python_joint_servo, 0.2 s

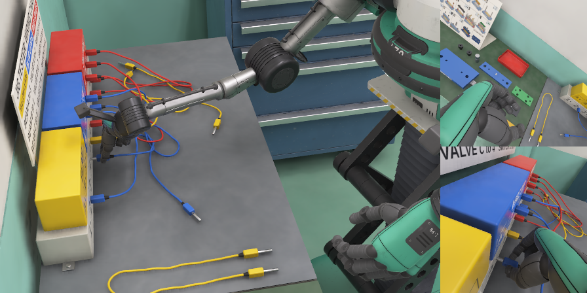R joints 45 8 -13 55 -29 -89 119, 626 -352 48, 37 -11 -92, -28 -96 0, 1, tips 14 36 124, 16 59 125, 7 45 62, -10 43 56, -22 42 51. L joints 53 112 -52 127 119 -35 63, 421 304 318, 14 -81 -57, -81 -42 40, 25, tips 15 -26 124, 21 -67 126, 4 -67 125, -12 -68 122, -27 -69 109. Torso joints 272. Base. Camera 804 769 939, -30 -72 -62, -91 41 -3
right.servo_j([0.780, 0.133, -0.221, 0.962, -0.500, -1.549, 2.076])
right.gripper.move(0.001)
right.move_thumb(0.014, 0.036, 0.124)
right.move_index(0.016, 0.059, 0.125)
right.move_middle(0.007, 0.045, 0.062)
right.move_ring(-0.010, 0.043, 0.056)
right.move_little(-0.022, 0.042, 0.051)
left.servo_j([0.925, 1.957, -0.909, 2.212, 2.070, -0.617, 1.104])
left.gripper.move(0.025)
left.move_thumb(0.015, -0.026, 0.124)
left.move_index(0.021, -0.067, 0.126)
left.move_middle(0.004, -0.067, 0.125)
left.move_ring(-0.012, -0.068, 0.122)
left.move_little(-0.027, -0.069, 0.109)
torso.move(0.272)
base.move(0.000, 0.000, 0.000)

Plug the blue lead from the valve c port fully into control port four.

right.servo_j([0.789, 0.132, -0.222, 0.947, -0.500, -1.541, 2.077])
right.gripper.move(0.000)
right.move_thumb(0.019, 0.051, 0.119)
right.move_index(0.018, 0.043, 0.119)
right.move_middle(0.007, 0.044, 0.063)
right.move_ring(-0.010, 0.044, 0.056)
right.move_little(-0.021, 0.042, 0.051)
left.servo_j([0.924, 1.956, -0.908, 2.211, 2.069, -0.618, 1.105])
left.gripper.move(0.026)
left.move_little(-0.027, -0.070, 0.109)
